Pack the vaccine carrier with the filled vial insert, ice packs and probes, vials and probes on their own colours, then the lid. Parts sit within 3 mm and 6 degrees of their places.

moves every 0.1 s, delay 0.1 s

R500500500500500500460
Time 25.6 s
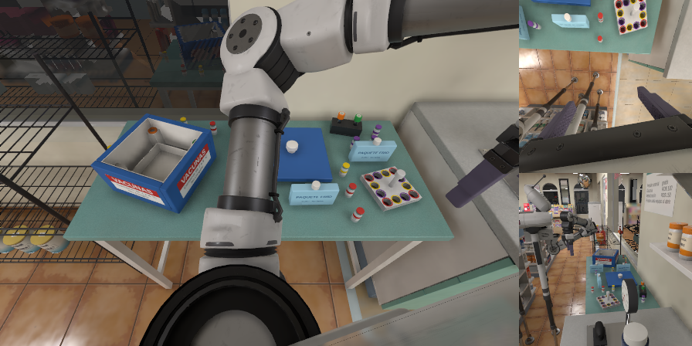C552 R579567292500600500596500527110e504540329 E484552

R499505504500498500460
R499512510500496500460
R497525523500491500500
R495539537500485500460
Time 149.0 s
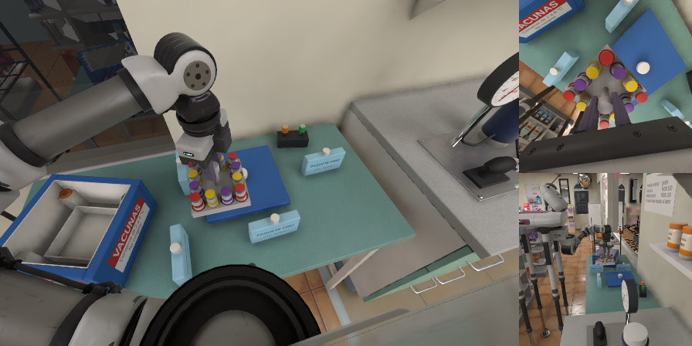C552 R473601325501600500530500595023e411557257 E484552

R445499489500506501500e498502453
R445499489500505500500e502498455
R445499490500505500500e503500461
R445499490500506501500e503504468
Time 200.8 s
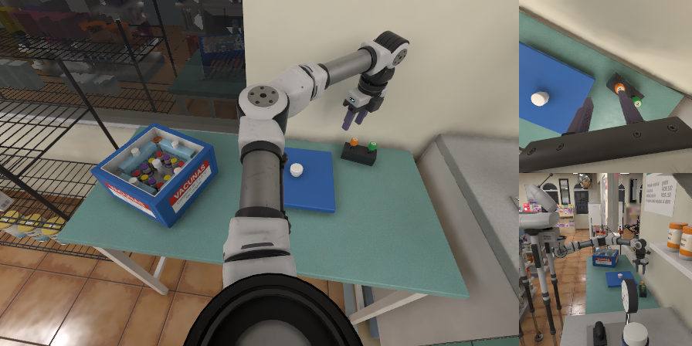C550 R580619396496599509589500546046e511568338 E508550

R509524505501504500500
R502522502
R501515500
R500508500
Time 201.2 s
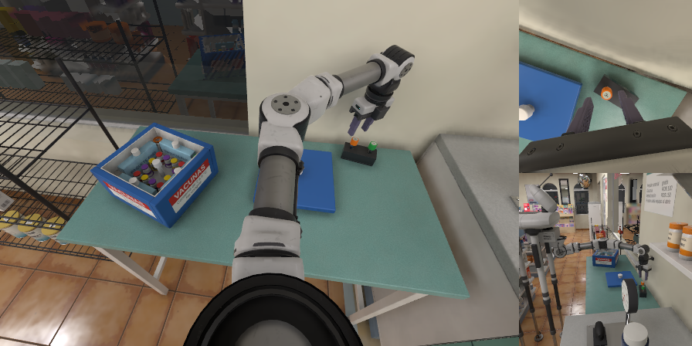C550 R584628397496599510591500541046e514572338 E508550

hold
hold
hold
R500507499
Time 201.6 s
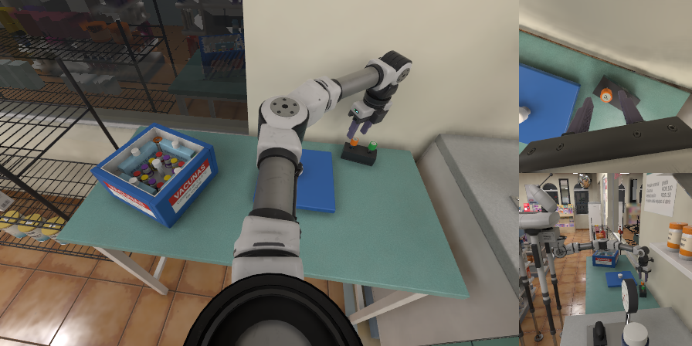C550 R584629397496599510591500541046e514573338 E508550

R501514498
R500515499
R500512500500500500469
R500507500
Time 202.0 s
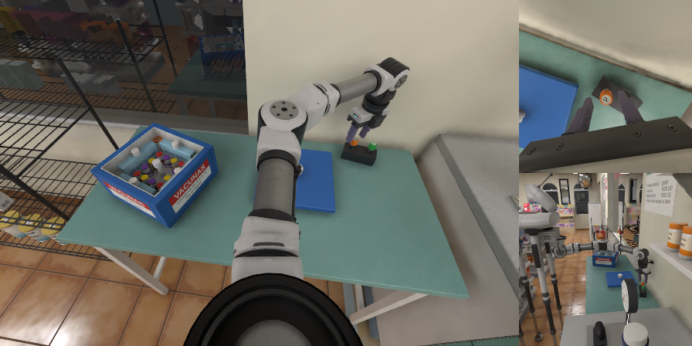C550 R584634397496599510591500541046e513575338 E508550

R500503500
R500501500
hold
hold
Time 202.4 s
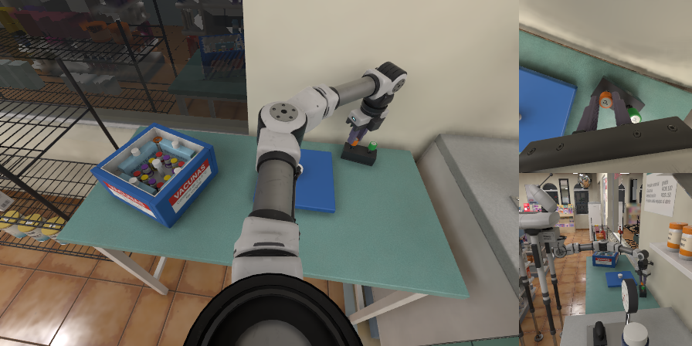C550 R584636397496599510591500541022e513576338 E508550

hold
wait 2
R500493500
R500484500
R499470500
